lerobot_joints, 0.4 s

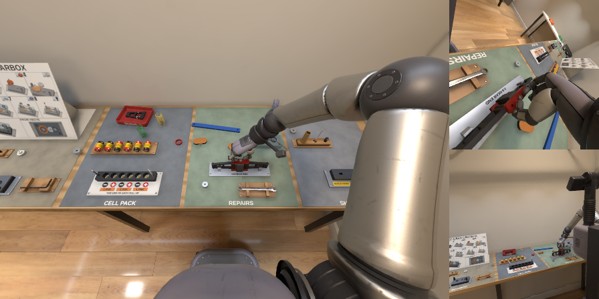R joints 127 16 15 99 23 -39 -122, 447 -57 69, 1 0 -100, -19 98 0, 8, tips 14 25 90, 15 54 92, 6 36 62, -8 34 56. Torso joints 779. Base. Head 0 56. Camera 122 -2 618, 56 0 -83, 0 -100 0
{"j1.pos": 126.9, "j2.pos": 16.0, "j3.pos": 15.3, "j4.pos": 99.5, "j5.pos": 23.0, "j6.pos": -39.4, "j7.pos": -122.2, "grip.pos": 10, "thumb_x.pos": 14.0, "thumb_y.pos": 24.7, "thumb_z.pos": 90.5, "index_x.pos": 14.6, "index_y.pos": 54.1, "index_z.pos": 91.7, "middle_x.pos": 5.6, "middle_y.pos": 36.0, "middle_z.pos": 61.7, "ring_x.pos": -8.3, "ring_y.pos": 34.0, "ring_z.pos": 55.5, "t1.pos": 779.4, "forward.pos": 0.0, "left.pos": 0.0, "turn_left.pos": 0.0, "pan.pos": 0.1, "tilt.pos": 55.9}

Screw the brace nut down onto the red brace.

{"j1.pos": 117.5, "j2.pos": 3.9, "j3.pos": 19.8, "j4.pos": 78.0, "j5.pos": 0.1, "j6.pos": -73.2, "j7.pos": -146.4, "grip.pos": 9, "thumb_x.pos": 14.1, "thumb_y.pos": 24.8, "thumb_z.pos": 90.5, "index_x.pos": 14.4, "index_y.pos": 54.0, "index_z.pos": 91.6, "middle_x.pos": 5.6, "middle_y.pos": 36.3, "middle_z.pos": 61.4, "ring_x.pos": -8.3, "ring_y.pos": 34.0, "ring_z.pos": 55.6, "t1.pos": 780.8, "forward.pos": 0.0, "left.pos": 0.1, "turn_left.pos": 0.0, "pan.pos": 0.0, "tilt.pos": 55.8}
